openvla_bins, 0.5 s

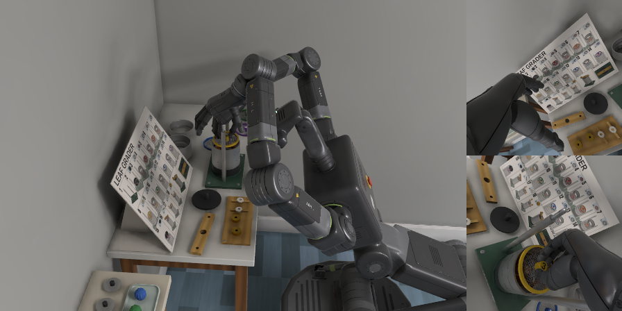R -24 -67 1749, -5 74 67, -87 29 -40, 12, tips 15 32 124, 21 59 125, 4 60 126, -12 53 121, -28 55 109. L -35 -78 1438, 0 81 59, 100 4 -7, 96, tips 15 12 123, 21 -106 124, 4 -106 125, -13 -107 122, -28 -104 102. Base. Camera 1132, 0 -81 -59

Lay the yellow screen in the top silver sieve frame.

127 138 136 128 128 128 0 128 128 128 128 128 128 128 128 128 128 128 128 128 128 128 128 128 128 128 128 128 255 128 128 128 128 128 128 128 128 128 128 128 128 128 128 128 128 128 128
